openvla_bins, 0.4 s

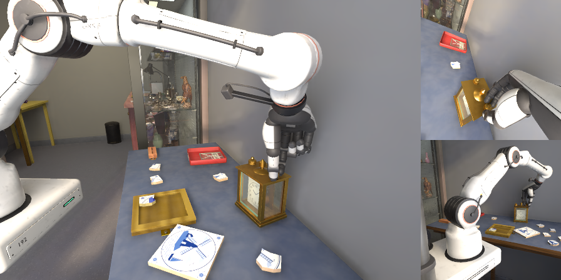R 167 77 562, 0 95 30, 42 -27 87, 16, tips 22 46 177, 34 84 178, 9 83 178, -14 57 94, -30 55 85. Base. Camera 398, -1 -96 -30

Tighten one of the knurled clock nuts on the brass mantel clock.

128 127 129 128 161 139 1 128 132 127 127 127 128 127 128 127 128 128 125 128 129 124 128 128 128
